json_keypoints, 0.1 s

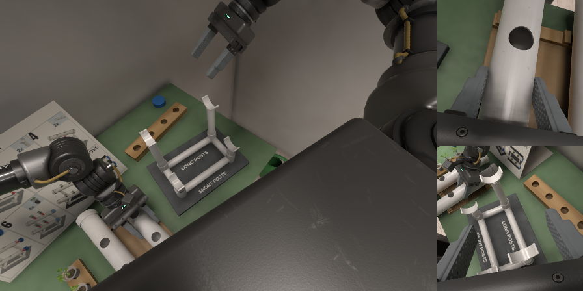R 481 -234 361, 7 73 -68, 99 -11 -1, 78. L 302 87 43, -64 -17 -75, -31 95 4, 49. Base. Head -33 59. Camera 107 -37 664, 44 -28 -85, -54 -84 0
{"right": {"points": [471.8, -321.9, 442.8, 431.9, -229.1, 361.7, 529.2, -239.6, 360.9]}, "left": {"points": [379.0, 107.4, 133.6, 291.9, 119.5, 45.0, 313.0, 54.2, 41.9]}, "base": [0.0, 0.0, 0.000], "head": [-0.571, 1.024]}

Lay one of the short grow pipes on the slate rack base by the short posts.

{"right": {"points": [471.9, -322.0, 442.8, 432.0, -229.2, 361.6, 529.3, -239.6, 360.8]}, "left": {"points": [379.0, 107.3, 149.5, 293.5, 114.8, 60.6, 311.6, 58.7, 58.0]}}
